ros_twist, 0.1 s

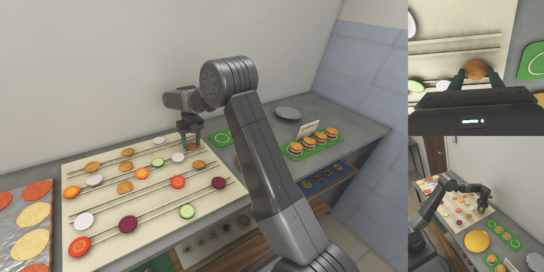R 674 -40 27, -15 1 -99, 0 -100 -1, 54. Base. Camera 46 276 601, 69 -41 -60, -49 -87 3

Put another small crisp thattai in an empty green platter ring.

twist: {linear: {x: 0.001, y: -0.011, z: 0.069}, angular: {x: 0.01, y: -0.05, z: 0.00}}
gripper: {position: 0.052}
cmd_vel: {linear: {x: 0.000, y: 0.000}, angular: {z: 0.00}}
